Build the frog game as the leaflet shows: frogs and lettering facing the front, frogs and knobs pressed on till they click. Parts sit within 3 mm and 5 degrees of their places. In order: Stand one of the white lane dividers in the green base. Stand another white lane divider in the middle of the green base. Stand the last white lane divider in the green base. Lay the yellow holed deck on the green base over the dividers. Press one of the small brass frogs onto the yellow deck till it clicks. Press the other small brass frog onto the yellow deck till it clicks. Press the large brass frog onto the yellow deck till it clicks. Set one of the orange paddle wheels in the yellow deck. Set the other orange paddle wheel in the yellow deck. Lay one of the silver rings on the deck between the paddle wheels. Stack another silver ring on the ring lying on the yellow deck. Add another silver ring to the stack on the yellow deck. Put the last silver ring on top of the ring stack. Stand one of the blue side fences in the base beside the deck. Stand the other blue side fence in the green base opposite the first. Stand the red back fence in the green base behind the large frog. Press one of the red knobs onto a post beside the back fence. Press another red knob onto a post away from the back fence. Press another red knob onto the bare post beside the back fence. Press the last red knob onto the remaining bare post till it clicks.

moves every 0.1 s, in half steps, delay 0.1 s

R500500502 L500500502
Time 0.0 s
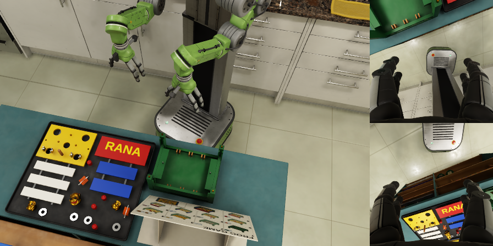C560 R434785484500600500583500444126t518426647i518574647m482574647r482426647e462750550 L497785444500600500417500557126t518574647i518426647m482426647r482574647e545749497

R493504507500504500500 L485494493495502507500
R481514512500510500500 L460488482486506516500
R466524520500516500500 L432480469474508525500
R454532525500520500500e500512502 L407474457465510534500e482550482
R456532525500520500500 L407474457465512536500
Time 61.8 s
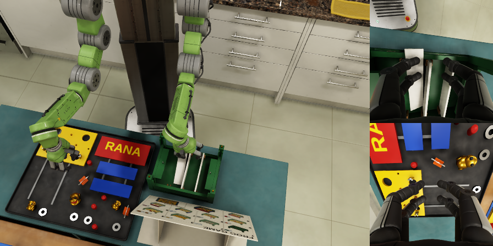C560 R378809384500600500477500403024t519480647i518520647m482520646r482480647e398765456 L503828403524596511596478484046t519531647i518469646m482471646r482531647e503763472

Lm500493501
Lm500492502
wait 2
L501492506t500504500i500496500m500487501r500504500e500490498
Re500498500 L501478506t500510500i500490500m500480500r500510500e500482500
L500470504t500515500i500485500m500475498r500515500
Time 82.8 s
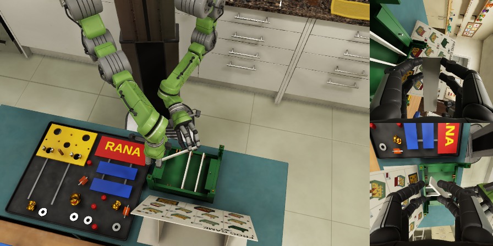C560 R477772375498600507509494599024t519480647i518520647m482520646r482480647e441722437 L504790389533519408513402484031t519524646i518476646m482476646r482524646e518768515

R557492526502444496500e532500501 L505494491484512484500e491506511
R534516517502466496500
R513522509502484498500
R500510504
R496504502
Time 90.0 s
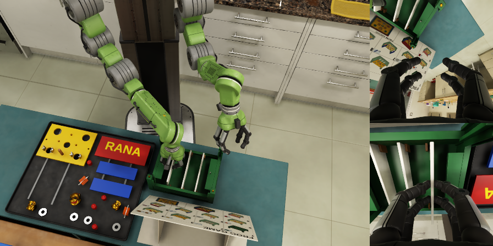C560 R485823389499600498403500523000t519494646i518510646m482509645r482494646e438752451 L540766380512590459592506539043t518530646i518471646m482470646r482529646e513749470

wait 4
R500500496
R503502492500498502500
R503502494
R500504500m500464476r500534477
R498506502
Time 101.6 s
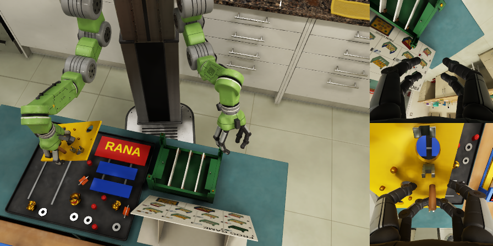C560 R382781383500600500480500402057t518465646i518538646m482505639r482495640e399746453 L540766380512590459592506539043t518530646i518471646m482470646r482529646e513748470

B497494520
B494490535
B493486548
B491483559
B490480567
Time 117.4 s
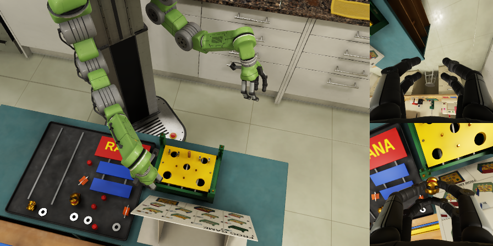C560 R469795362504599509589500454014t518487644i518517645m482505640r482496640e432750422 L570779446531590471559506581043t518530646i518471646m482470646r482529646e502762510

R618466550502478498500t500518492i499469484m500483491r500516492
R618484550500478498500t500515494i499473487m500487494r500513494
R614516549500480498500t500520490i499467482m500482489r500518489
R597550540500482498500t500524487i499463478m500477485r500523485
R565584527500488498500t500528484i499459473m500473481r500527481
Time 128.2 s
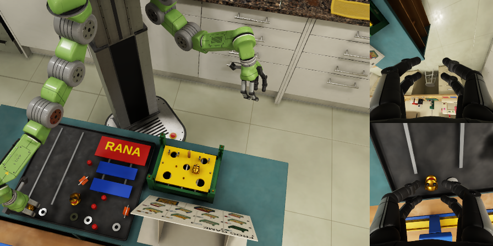C560 R339831344502600505594500467035t519475647i518526647m482525647r482474647e371755410 L570779446531590471559506580043t518530646i518471646m482470646r482529646e502762510

R502506504t500512500i500488500m500488500r500512500
R500500502t500511500i500488500r500512500
Rt500509496i500486495m500486495r500513495
Rt500521488i500469483m500472484r500527484
R500504502t500531479i500455468m500461471r500537472
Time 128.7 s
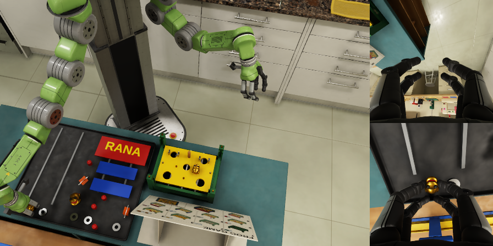C560 R340833344502600505594500467016t519484647i518517647m482506643r482494643e371755410 L570779447531590471559506580043t518530646i518471646m482470646r482529646e502762510

R500500502m500468476r500531477
R502494504t499533479i500455467m500467474r500532475
R507472505t499529482i500457469m500469477r500530478
R519446506t499523487i500463477m500476484r500524485
R558442518t500517492i500471485m500483491r500516492
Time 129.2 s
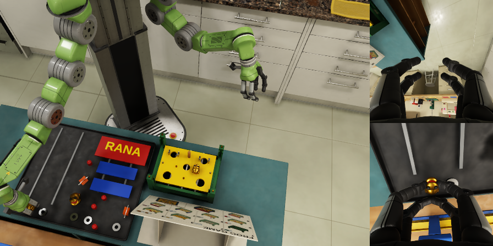C560 R341827345502600505594500467014t518486645i518516646m482504641r482495641e373757412 L570779446531590471559506580043t518530646i518471646m482470646r482529646e502762510

R600450530500498500500t500519491i500470483m500482489r500517490
R622462536t501523488i500465479m500477485r500522486
R628470535502498500500t500526485i500461474m500473481r500527482
R630474537502496500500t500530483i500457470m500469477r500530478
R628474537t500532480i500454465m500466473r500534474
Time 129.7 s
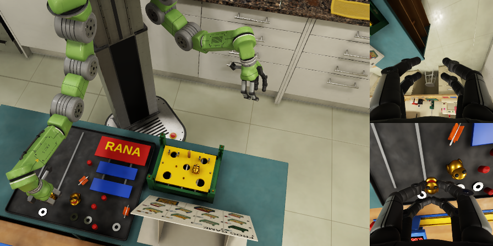C560 R372818352501600504595501469014t518486645i518516646m482504642r482495641e389767424 L570779446531590471559506581043t518530646i518471646m482470646r482529646e502762510

R628476537502498498500
R630476537502498498500
R630474537502496498500
R630474535
R630474535502498498500
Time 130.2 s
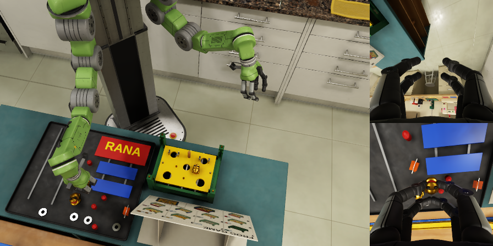C560 R406811361501600504596500471013t519486645i518516646m482504641r482495641e403769433 L570779447531590471559506581043t518530646i518471646m482470646r482529646e502762510

R630474537502498498500
R628474537502496500500
R628474535
R628474535500498498500
R626474535500498498500
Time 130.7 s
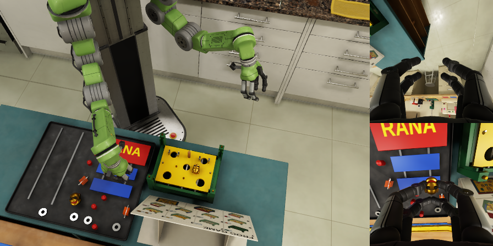C560 R441804370500600505596501473013t519486645i518516646m482504641r482495641e415766436 L570779447531590471559506581043t518530646i518471646m482470646r482529646e502762510

R626476537502496498500
R628474535
R626476535500498498500
R624484535500496498500
R610516533
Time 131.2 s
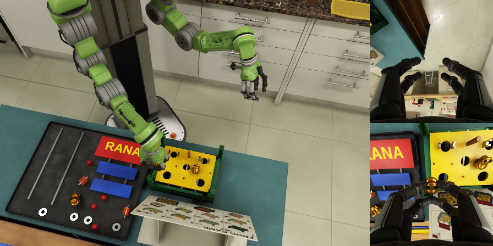C560 R475799379500600505597501476013t519486645i518516646m482504641r482495641e431762434 L570779447531590471559506581043t518530646i518471646m482470646r482529646e502762510

R589550527500498498500
R552564515
R519558506
R500538502t500531481i500454464
R496516500
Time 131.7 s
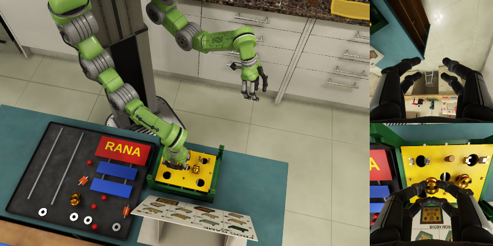C560 R488812383500600505597501477013t519486645i518516646m482504641r482495641e437770434 L571779447531590471559506580043t518530646i518471646m482470646r482529646e502762510

R496504500t500529484i500456468m500469477r500531478
R496504500t499523489i500462476m500475484r500524485
Rt499517493i500469483m500482490r500517491
Rt500512495i500476488m500489494r500510495
Rt500513495
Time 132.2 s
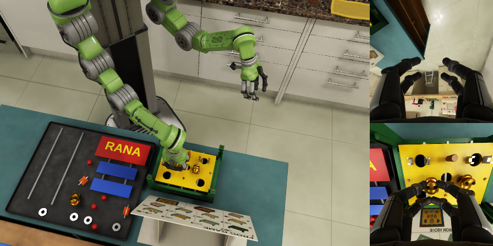C560 R488814382501600505597500477014t518485645i518516646m482505642r482494642e437771434 L571779447531590470559506580043t518530646i518471646m482470646r482529646e502762510

R498498502
hold
hold
R496498500
hold
hold
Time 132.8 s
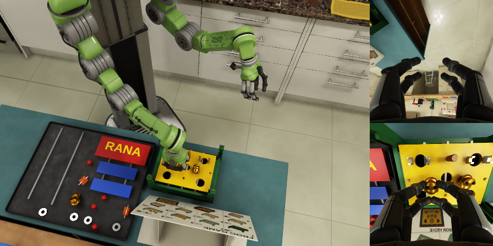C560 R488813382501600505597500477015t518485646i518516646m482505642r482494642e437771434 L570779447531590470559506580043t518530646i518471646m482470646r482529646e502762510

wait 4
R496504502500502500500
R496512502498502498500
R496516502498502498500
R496516500
R496518500
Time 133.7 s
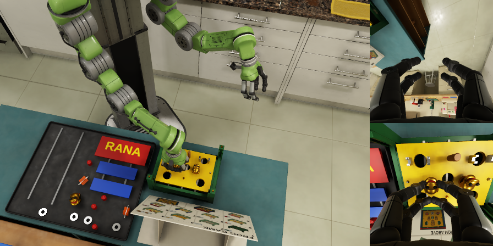C560 R487817383502600504597499476015t518485646i518516646m482505642r482494642e436773435 L570779447531590470559506580043t518530646i518471646m482470646r482529646e502762510

R496520500
R494522501t500518492i499472484m500483490r500516491
R492528501t500522490i499468481m500479487r500521488
R492530499t500526486i500464479m500475483r500525484
R492528499t500529483i500460475m500471479r500529480
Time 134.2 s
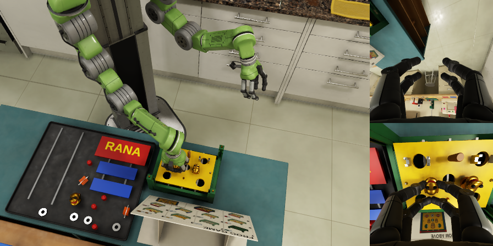C560 R487818383503600504597498476014t519486645i518516645m482505642r482495642e435774435 L570778447531590470559506580043t518530646i518471646m482470646r482529646e502762510

Rt500525487i500464479m500474483r500525484
Ri500464480m500476484r500523485
R492524501
R494514501
R496504500
R498498500
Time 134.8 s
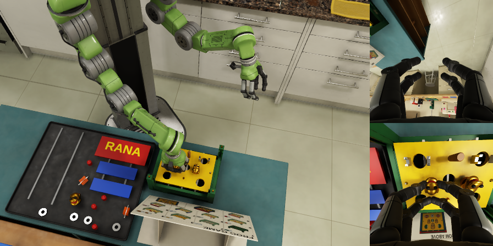C560 R487818383503600505597499476014t519486644i518516645m482505642r482495641e435774435 L570779447531590470559506580043t518530646i518471646m482470646r482529646e502762510

R498492500i500463478m500474483r500525484
R498490500t499527486i500462477m500473482r500526483
hold
Rt500528484i500460475m500472480r500527481
Ri500459473m500471479r500528480
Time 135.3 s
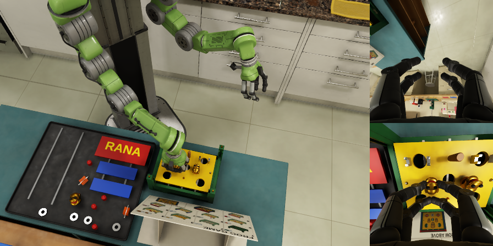C560 R487818383502600504597499476014t518486645i518516645m482505642r482495641e436773435 L571779447531590471559506580043t518530646i518471646m482470646r482529646e502762510

R498496500t500529483i500458472m500470478r500529479
Rt500517492i500474487m500482489r500517490
R498498500t500502499i500497499m500498499r500502499
Rt500499500i500501500m500501500r500499500
Rt500499500i500501500m500501500r500499500
R498496500t500499500i500501500m500501500r500499500
R498494500t500498500i500502500m500502500r500498500
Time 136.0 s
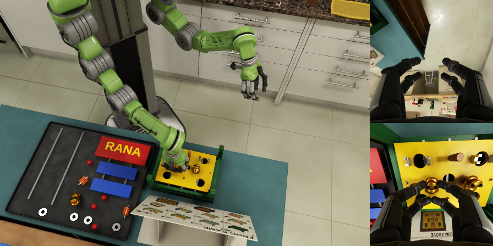C560 R487817383502600504597499476019t519483645i518519646m482507642r482493642e436773435 L571779447531590470559506580043t518530646i518471646m482470646r482529646e502762510

R496480500t500491500i500508500m500513502r500488502
R496456502t499483500i500516500m500521503r500480503
R490428497500492500500t499478501i500521500m500526504r500475504
R477406488500476498500t500484501m500522502r500477503
R459410474498456498500i500508500m500515501
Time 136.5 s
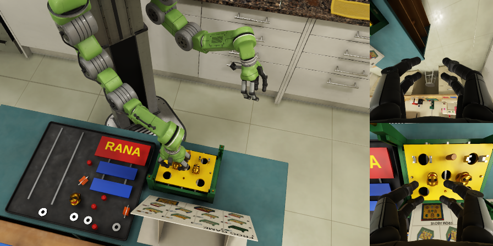C560 R485803381502600504599498483061t518461646i518539646m482532646r482468646e436766434 L571779447531590470559506580043t518530646i518471646m482470646r482529646e502762510

R438444462498436498500t500498500
R425480455498424498500r500496500
R421502454496420496500
R421512456494420497500
R419516460494420499500
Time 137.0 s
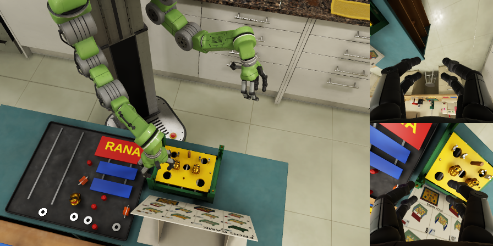C560 R467797370504600501587496548065t518459646i518541646m482540646r482460647e426760431 L570779446531590470559506580043t518530646i518471646m482470646r482529646e502762510

R420516464494418501500
R418514466494418501500
R417514470494418501500
R417514472492420501500
R415514477492420501500
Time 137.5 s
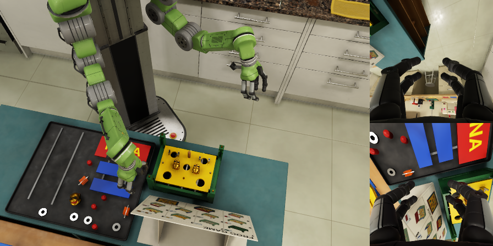C560 R445801361504600499530500595065t518459646i518541646m482540646r482460647e417760431 L570779447531590470559506580043t518530646i518471646m482470646r482529646e502762510

R416514481492420503500
R416514485492420503500
R414514487492418505500
R414514489494418505500
R415512493495420507500
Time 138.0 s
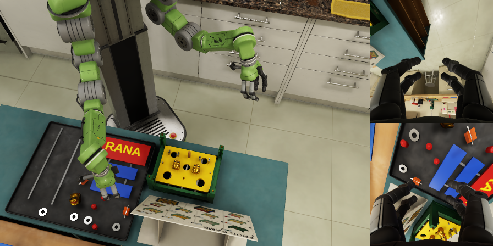C560 R422806356504600495457506590065t518459646i518541646m482540646r482460647e407759433 L570779447531590470559506580043t518530646i518471646m482470646r482529646e502762510

R413512497493420507500
R414512501493420507500
R414512505495420507500
R416512507495420509500
R416516509495420509500
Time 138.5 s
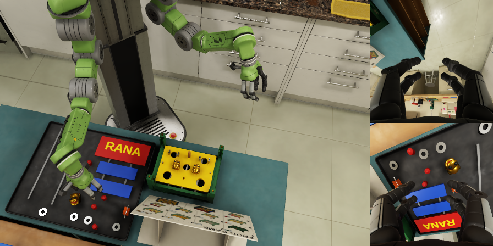C560 R399809356503600492407505536065t518459646i518541646m482540646r482460647e400758437 L570779447531590470559506580043t518530646i518471646m482470646r482529646e502762510

R418520508493422509500
R433530509495434509500e481494514 Le502502498
R458540506497460506500e489502507
R480538504498482504500
R494526503
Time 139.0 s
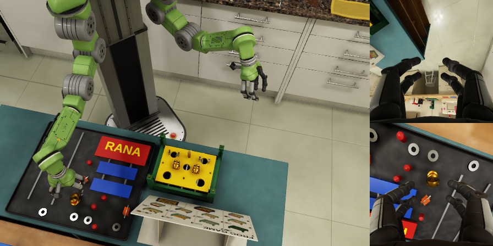C560 R384818357501599490401500489065t518459646i518541646m482540646r482460647e396759440 L570779447531590471559506580043t518530646i518471646m482470646r482529646e502762509

R500508502
R500502502
R500500502
hold
hold
hold
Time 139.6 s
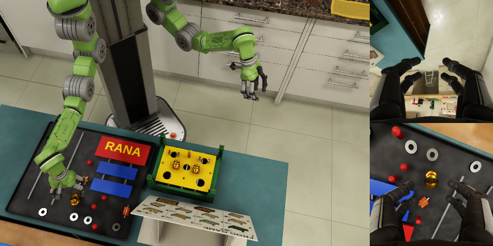C560 R384820357501599490401500489065t518459646i518541646m482540646r482460647e396760440 L570779446531590471559506580043t518530646i518471646m482470646r482529646e502762509

hold
hold
R502498502
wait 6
R496526504t500506500i500494500m500494500r500506500
R494552505t500511500i500489500m500489500r500511500
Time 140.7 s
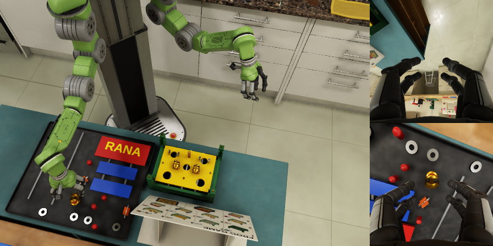C560 R384822357501599490401500489064t518460647i518540646m482539646r482460647e396761440 L570779447531590471559506580043t518530646i518471646m482470646r482529646e502762509

R496556502498498500500t500512500i500488500m500488500r500512500
R498542500t500512500i500488500m500488500r500512500
R500524502t500512500i500488500m500488500r500512500
R500508504t500512500i500488500m500488500r500512500
R500500504500500500500t500509500i500488500m500488500r500513500
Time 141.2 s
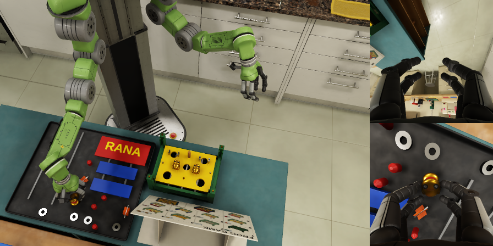C560 R383832357501599489401500488029t518478647i518523647m482521647r482478647e396764440 L570779446531590471559506580043t518530646i518471646m482470646r482529646e502762509

R500502502t500506498i500491497m500492497r500509497
R500504502i500491496
hold
hold
R500498502
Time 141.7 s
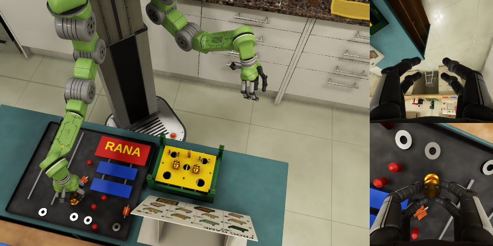C560 R383832357501599489401500488027t518479646i518522646m482513644r482488644e396764440 L570779447531590471559506580043t518530646i518471646m482470646r482529646e502762509

R504478504500504500500
R511454505502512500500
R529428509504526500500t500507498i500490498m500498500r500502500
R548412515506540497500t500508497i500489497m500496499r500503499
R558404518508550497500t500509497i500488497m500495499r500505499
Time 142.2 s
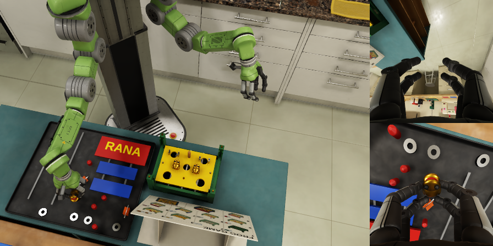C560 R389819359500600491400501506025t518480646i518521646m482512644r482489644e398760441 L570779446531590471559506581043t518530646i518471646m482470646r482529646e502762509

R560400518510552499500t500511497i500486496m500495499r500505498
R558404518510550499500t500511496i500484495m500494498r500505498e519468486
R554412517508546497500t500512496i500483494m500494498r500506498e516476484
R541430512506538497500t500513495i500481493m500492497r500507497e512480483
R529448509506528497500t500514495i500480492m500492496r500508497
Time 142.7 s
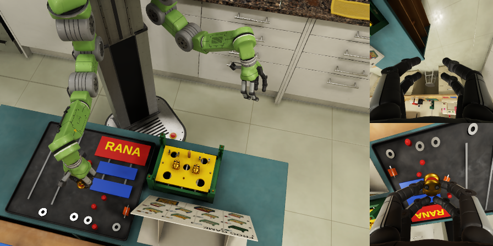C560 R404795363499600498412500547024t519481646i518521646m482510644r482491643e402753439 L570779446531590471559506580043t518530646i518471646m482470646r482529646e502762509

R515472507i500478492m500491496r500509496
R504488504502504500500t500515494i500477491m500491496r500509496
Rt499516494i500476490m500491496r500508496
Rt499517493i500475489m500490495r500508496
Rt499518493i500474489m500489495r500509496 B500501500
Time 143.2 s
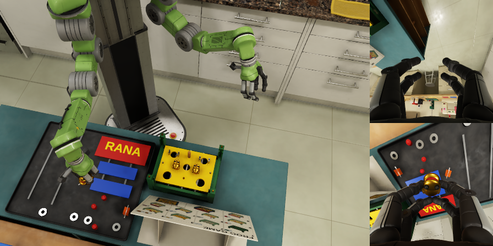C560 R406792364500600500415500552023t519481646i518521646m482508643r482496641e403751438 L570779446531590471559506580043t518530646i518471646m482470646r482529646e502762509

Rt499519492i500473488m500488494r500510495 B504505496
R500498502t499520491i500471487m500487493r500510494 B511514489
Rt499521491i500470486m500485493r500511493 B520525481
Ri500469485m500484492r500512493 B527534475
Rt500522490i500468484m500483491r500513492 B534541469
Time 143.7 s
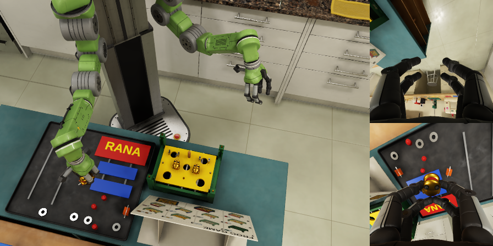C560 R409792364500600500418500557023t519481646i518520646m482508643r482497641e411751438 L577778439530590469563506577043t518530646i518471646m482470646r482529646e514762504

Rt500523489i500467483m500482490r500514492 B538547465
Ri500466482m500479488r500515491 B540550463
B540549462
Rt499524489i501464481m500478487r500517490 B539547463
Rt499525488i501463480m500477486r500518489 B536543466
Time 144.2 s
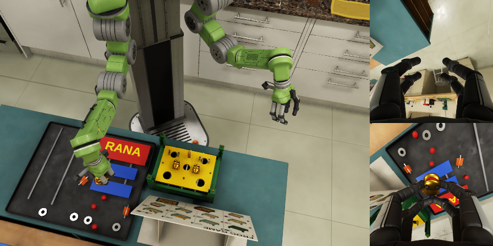C560 R423792363499600500426499567022t519482646i518520646m482508642r482497641e433751436 L600779414525590465573506568043t518530646i518471646m482470646r482529646e544762488

Ri501462478m500476485r500519488 B531538471
Rt499526487i501461478m500475485 B524530477
Rt499527487i501460477m500474484r500520487 B517521484
Rt499528486i501459476m500473483r500521486 B508511492
Rt499529485i501458475m500472482r500522485
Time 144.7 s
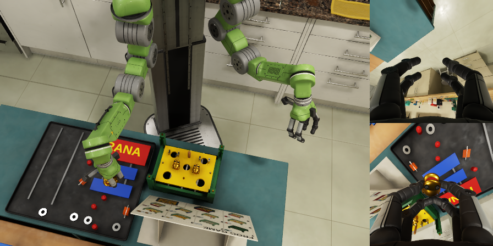C560 R430792361499600500431499573022t519482646i518520646m482508642r482498640e445751434 L611779398522590464578506562043t518530646i518471646m482470646r482529646e560762477

Ri501457474m500471481
Rt499530484i501456472m500470480r500524483
Ri501455471m500469479
Rt499531483i502454470m500468478r500525482
Rt498532482i502454469m500468477r500526481
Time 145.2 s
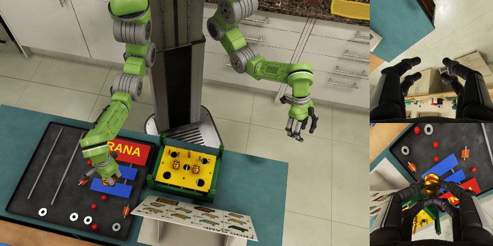C560 R428792362500600500431500573022t519482646i518520646m482508642r482498640e445751434 L609779399523590463578506562043t518530646i518471646m482470646r482529646e560762477

Ri502453468m500467476r500527480
Rt499533481i502452467m500466475r500527479
Rt499534480i502451465m500465474r500528478
Ri502450464m500464473
R506490501500508500500i502450463m500464472r500529477 L509498509500496500500
